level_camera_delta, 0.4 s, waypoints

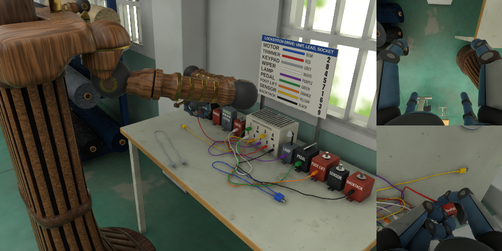R 42 717 1525, 11 93 36, 28 -38 88, 0, tips 0 33 125, 9 -2 163, -1 -29 69, -9 -1 163. L -582 478 1860, 0 100 0, 99 0 -14, 195, tips 0 110 179, 110 0 179, 0 -110 179, -110 0 179. Base. Camera 1640, -1 45 89, 100 2 0

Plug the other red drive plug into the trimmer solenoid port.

R510530540497547502500t500501498i487500489m501503490r513500490 L500500500 B500500500
